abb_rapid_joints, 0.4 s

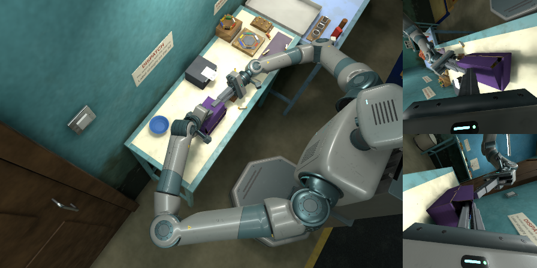R joints 35 47 -57 112 -52 25 -138, 544 -30 947, 21 97 -10, 47 -1 88, 7. L joints 75 44 -81 114 -80 52 -120, 539 25 978, -3 -71 -71, 3 70 -71, 0. Torso joints 717. Base. Camera 312 482 2083, 17 -30 -94, -84 -54 2
T_ROB_R: MoveAbsJ [35.0,47.2,-57.3,111.5,-52.1,25.2,-137.8], vmax, fine, tool0;
T_ROB_R: g_MoveTo 6.8;
T_ROB_L: MoveAbsJ [74.6,43.5,-80.6,113.9,-80.2,52.3,-119.6], vmax, fine, tool0;
T_ROB_L: g_MoveTo 0.0;
Set_torso [716.7];
Set_base [0.0,0.0,0.0];

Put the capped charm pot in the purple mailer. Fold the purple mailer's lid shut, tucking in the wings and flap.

T_ROB_R: MoveAbsJ [36.6,47.7,-58.8,111.7,-52.9,25.3,-136.2], vmax, fine, tool0;
T_ROB_R: g_MoveTo 20.8;
T_ROB_L: MoveAbsJ [74.6,43.5,-80.6,113.9,-80.3,52.3,-119.6], vmax, fine, tool0;
Set_base [0.2,0.1,0.0];
